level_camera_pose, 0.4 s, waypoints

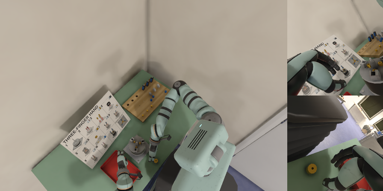R 41 1204 314, -1 100 0, -34 0 -94, 37, tips 12 15 104, 20 64 105, 6 64 105. L -126 1108 285, 5 86 51, 44 44 -78, 24, tips 13 -21 104, 18 -58 105, 4 -58 105. Base. Camera 2086, -1 85 53, 100 1 0
R510801329499600500466500406037t500500500i500500500m500500500 L469777321505586551544544422024t500500500i500500500m500500500 B500500500

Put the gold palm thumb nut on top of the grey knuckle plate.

R515812325500600500482500402037 Li500500501
